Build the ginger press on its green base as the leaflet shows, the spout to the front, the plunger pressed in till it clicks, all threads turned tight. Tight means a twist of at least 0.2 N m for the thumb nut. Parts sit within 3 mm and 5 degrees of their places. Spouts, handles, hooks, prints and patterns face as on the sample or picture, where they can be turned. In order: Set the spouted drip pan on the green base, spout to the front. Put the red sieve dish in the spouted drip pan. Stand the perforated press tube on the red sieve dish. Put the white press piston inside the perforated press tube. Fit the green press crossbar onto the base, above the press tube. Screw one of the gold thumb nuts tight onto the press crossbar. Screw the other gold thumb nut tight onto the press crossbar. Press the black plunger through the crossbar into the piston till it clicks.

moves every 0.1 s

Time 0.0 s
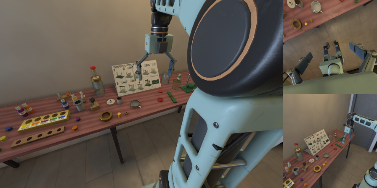C537 R518558362500600500597500524138e527504276

hold
B501499500
B503496500
B507492500
B510488500
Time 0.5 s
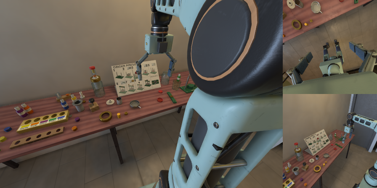C537 R518558362500600500597500524138e527504277

B514484500
B517480500
B520477500
B522474500
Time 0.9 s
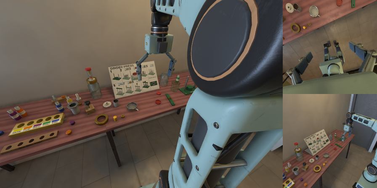C537 R518558362500600500597500524138e527504276

B525471500
B527469500
B529467500
B530465500
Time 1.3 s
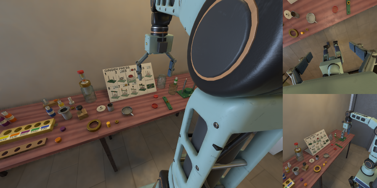C537 R518558362500600500597500524138e527504276

B531463500
B532462500
B533462500
B534461500
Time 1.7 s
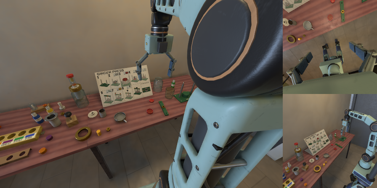C537 R518558362500600500597500524138e529504279

B533462500
B532462501
B531464501
B530465500
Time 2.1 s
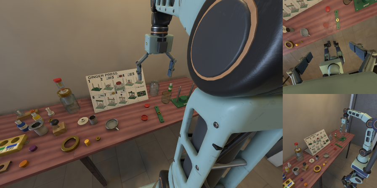C537 R518558362500600500597500524138e527504276

B528467500
B526469500
B525471500
B523474500
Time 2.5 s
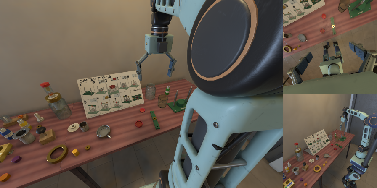C537 R518558362500600500597500524138e527504276

B519478500
B516481500
B513485500
B510488500
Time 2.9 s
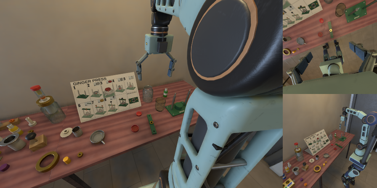C537 R518558362500600500597500524138e527504276

B506492500
B503496500
hold
hold
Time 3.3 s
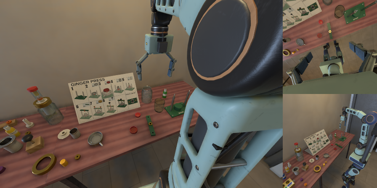C537 R518558362500600500597500524138e527504276

hold
hold
R498493501500500500476
R495486503
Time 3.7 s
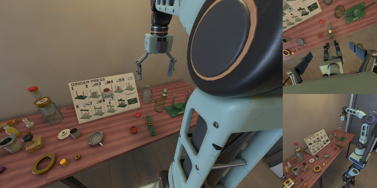C537 R518557362500600500597500524137e527504277

R486489510
R477497516500501500500
R472506519500502500500
R470512516500502500500
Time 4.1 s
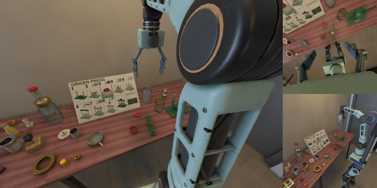C537 R509555368500600500597500522114e526506284

R467520510500503500500
R463526506500503500500
R460532501501503500500
R460536498501503501500
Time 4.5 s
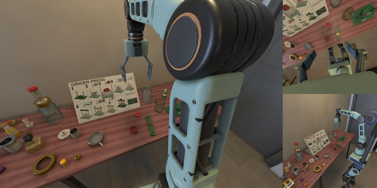C537 R494566371501600500598500518114e523507289

R461537494501503501500
R462538493500504500500
R462539492500504500500
R462539491500503501500
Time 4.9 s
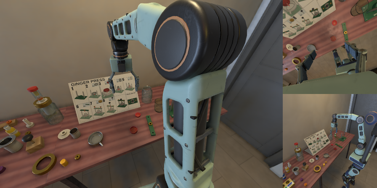C537 R477582368501600500599499512114e519508292

R463539489500503501500
R464539488501503501500
R464540487501503501500
R465539486500503501500
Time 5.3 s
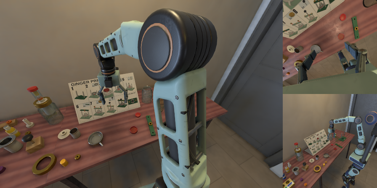C537 R461600363500600500600500508114e514510296

R464539485500504501500
R465539484500504500500
R466540482500503500500
R466540481500503501500
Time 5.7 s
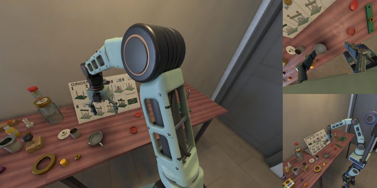C537 R446617356501600500600499502114e506514302

R467540480501503501500
R468540479501502501500
R469538480500501501500
R470538481
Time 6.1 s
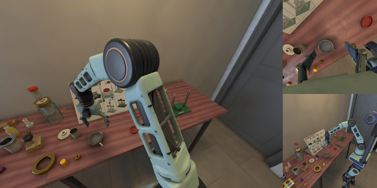C537 R434632349501600500600499499114e495520306

R476535485
R484530489
R492522494
R497514498
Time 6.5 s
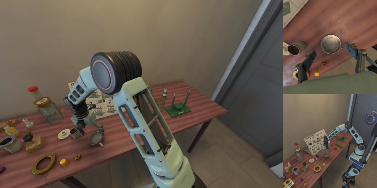C537 R424647343500600500600500499114e487526309

R499506500
hold
hold
R503506500
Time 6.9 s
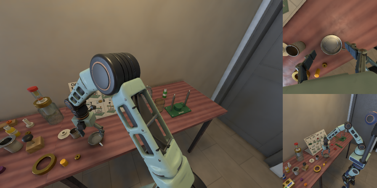C537 R424649343500600500600500499114e487527309

R505514501
R504520501
R502521501
R501517500e496508508
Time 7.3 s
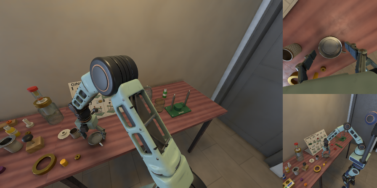C537 R425656343500600500600500499114e485529311

R500510500
R500504501
hold
hold
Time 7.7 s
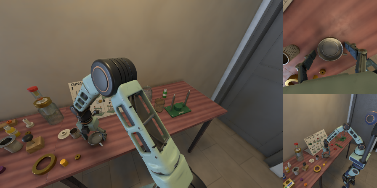C537 R426659343500600500600500499114e484531313

R500500500500500500473
hold
hold
hold
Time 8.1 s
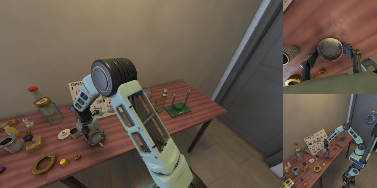C537 R426659343500600500600500499091e484531313

hold
hold
R500500499500500500495
hold
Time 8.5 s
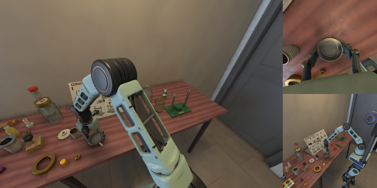C537 R426659343500600500600500499091e484531313

R500500500
hold
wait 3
R500492500
R501484500
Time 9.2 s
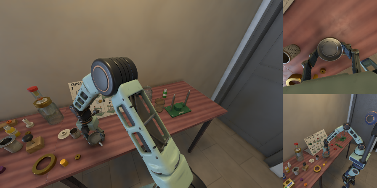C537 R426658343500600500600500499090e485530312

R507476503
R515472508
R528474514500502500500
R539478519
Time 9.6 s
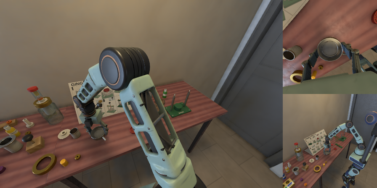C537 R434646347499600500600501497090e492524310

R545480522499503499500
R547480523499504499500
R546481522500504499500
R547481522500504499500
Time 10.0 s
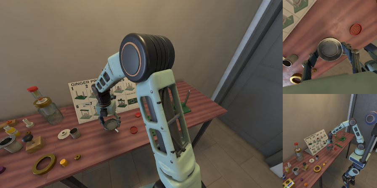C537 R454638357500600500600500492090e505517307

R548480523500504499500
R547481523500504500500
R547482523500504500500
R547482523500504499500
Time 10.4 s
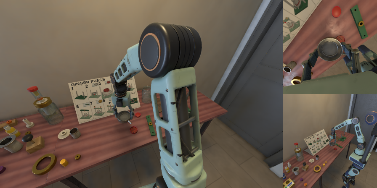C537 R473631366499600500599501487090e514513304

R547482522500504499500
R547483523500504499500
R548484522500504500500
R549484523500504500500
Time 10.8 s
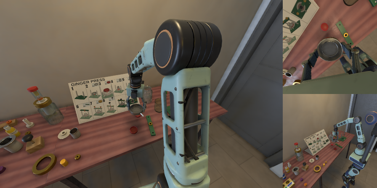C537 R496622376499600500598501480090e521512303

R549484523500504499500
R548485523500504499500
R548486523500504499500
R549486522500504500500e517505509
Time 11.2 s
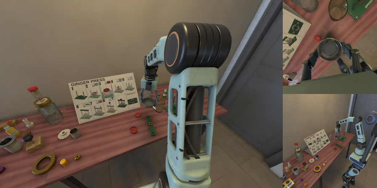C537 R517616386500600499597500474090e527513305

R549486522501504500500
R549487523501504500500
R548488522500504499500
R549488522500504499500
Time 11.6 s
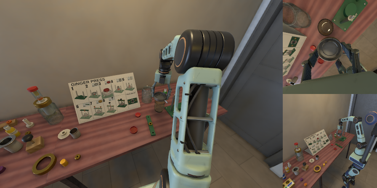C537 R538610396500600499595500469090e534516311

R550487523500504499500
R550488523500504500500
R549489522501504500500
R549489522501504499500
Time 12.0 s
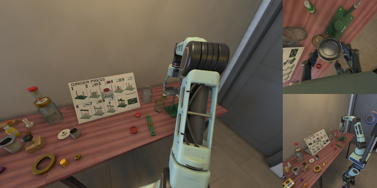C537 R560605405499600500593501463090e541523319

R549487522501504499500
R547488521500504499500
R541491518500504500500
R532493514501503500500
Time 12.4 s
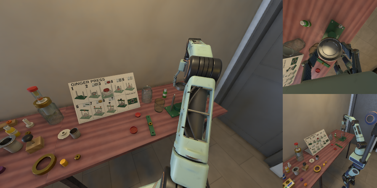C537 R578601414499600499591501458090e550535330

R521497509501502499500
R512504504
R505520501500502499500
R502536500500503500500
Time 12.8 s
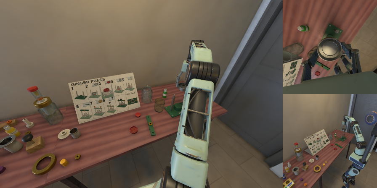C537 R583604415500600500590500456090e554540333

R500548500500503500500
R500553499500503500500
R499554499501503500500
R499553500501502500500
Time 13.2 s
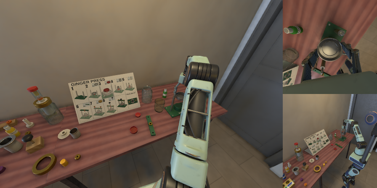C537 R583626415500600500588500452090e554541334

R500545500
R500537500500501500500
R500524500
R499514500
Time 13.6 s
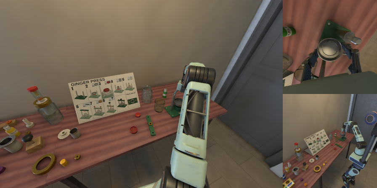C537 R583643415500600500587500450090e555546336

R499506500
hold
hold
hold
R500500499
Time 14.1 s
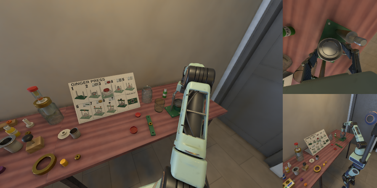C537 R583644415500600500587500450090e555546337

R499502498
R499503497500501500500
R499504498
R499505499
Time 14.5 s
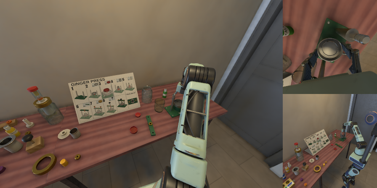C537 R583646414500600500586500450090e555546337

R500506499
R500505500
R500505500
R500505500
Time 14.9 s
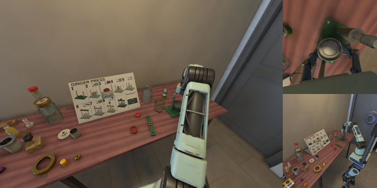C537 R583648414500600500586500450090e555546337

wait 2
R500501500
hold
R500501500500500499512
hold
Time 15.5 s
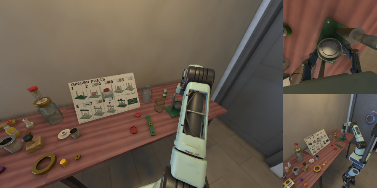C537 R583649414500600500586500450090e555547337

R500501500500500500500
hold
R500499500
hold
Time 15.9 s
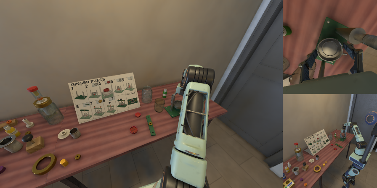C537 R583649414500600500586500450103e555547337

hold
hold
R500493500
R500484500
R500472500e501489492
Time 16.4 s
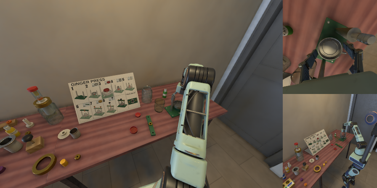C537 R583646414500600500586500450103e555545336

R498463499
R496459497
R491462495500500500460
R487466493500500500460
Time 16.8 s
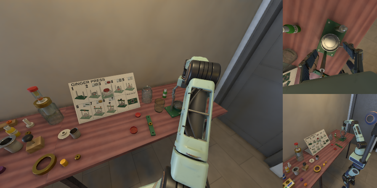C537 R581631413500600500586500450103e553538332

R483471491499500500460
R478478488499499500460
R473483486500499500460
R468489482500500500460
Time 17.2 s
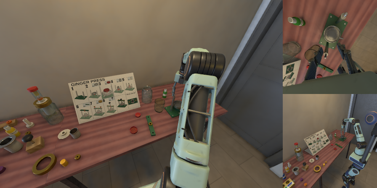C537 R571619408501600501587500450052e547530325

R462494479499500501460
R457498476499499501470
R453503475
R451507473
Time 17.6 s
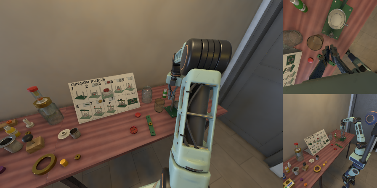C537 R553618398500600501587500451005e539520316

R452510473499499500500
R455515474
R455519474
R455521474
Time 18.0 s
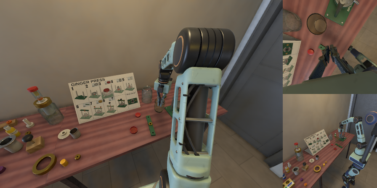C537 R533625387501600500587500451006e531515308

R456521475500499501500
R455522474
R455521474
R456521475
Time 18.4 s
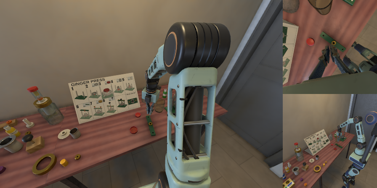C537 R514634376500600500588500452005e525513305

R455522475
R456522475
R458521476
R466521480e489505506
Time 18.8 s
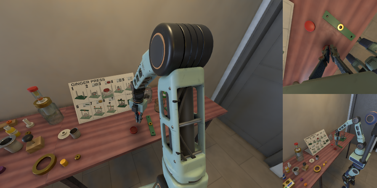C537 R497642366500600500588500452005e518513305

R475521486
R487518493
R494513496
R499507499
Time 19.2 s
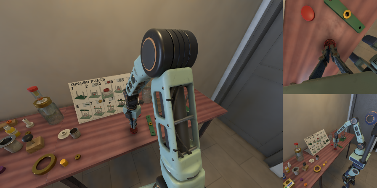C537 R488650361500600500588500452005e515516308

hold
hold
hold
R500504500
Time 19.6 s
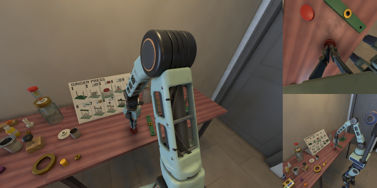C537 R488652361500600500588500452005e515516309

R500510500
R501514500
R500514501
R500511500
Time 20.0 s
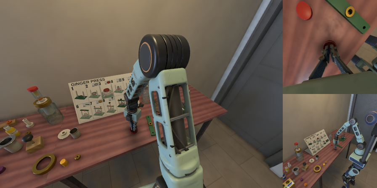C537 R488657361500600500588500452005e514518312

R500507500500499500517
hold
R500500500500500500500
hold
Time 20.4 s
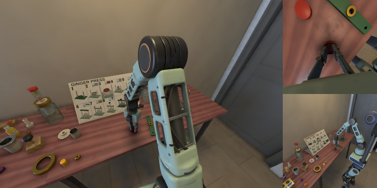C537 R488658361500600500588500453022e513519313

R500500500
hold
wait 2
R500492500
R501484500
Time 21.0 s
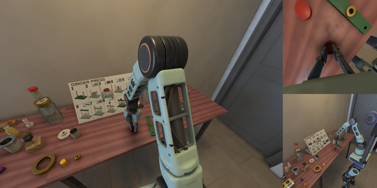C537 R488658361500600500588500453022e514518312

R509475502
R519471505
R532472509
R543475511
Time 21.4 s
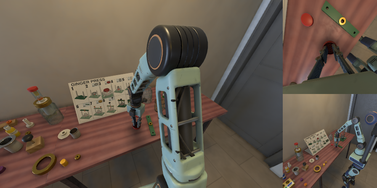C537 R496646363500600500588500453022e519513305

R548476512
R549476513500499500500
R548476515
R547476516
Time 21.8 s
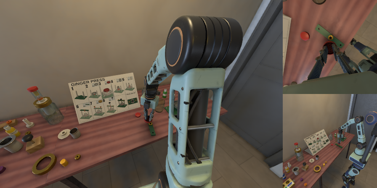C537 R516635368499600500589501453022e527511300

R546476517
R546476519500499499500
R546475520
R545475521
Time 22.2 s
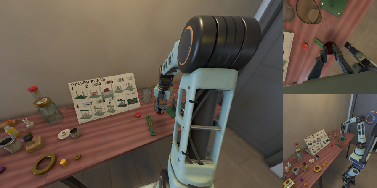C537 R536625376499600500589501454022e532511300

R545475522
R544476523
R543477523500499499500
R543478524
